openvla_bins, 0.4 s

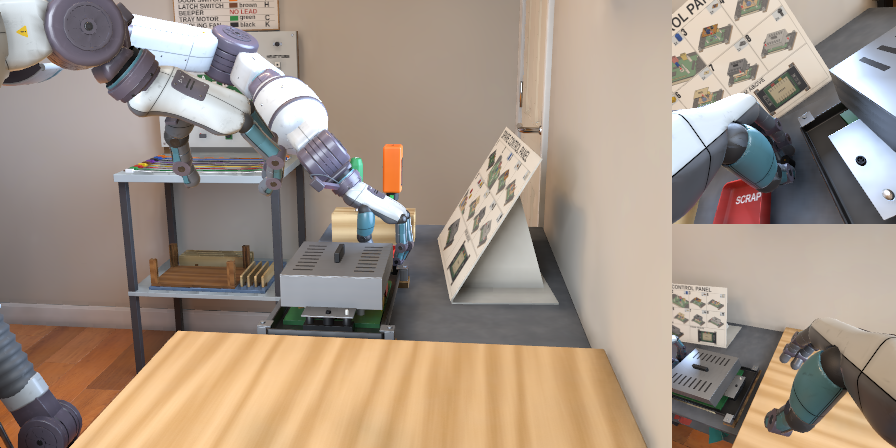R -137 -62 961, 9 71 70, 99 2 -15, 79, tips 21 9 153, 34 107 154, 9 108 155. L 103 78 1535, 8 97 24, -99 4 17, 9, tips 21 -39 154, 34 -71 155, 9 -66 155. Base. Camera 448, -2 -97 -25

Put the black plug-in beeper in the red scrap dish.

128 128 128 128 128 128 168 128 128 128 128 128 128 128 128 128 128 120 126 128 128 128 0 129 125 128 128 129 128 128 130 127 128 128 128
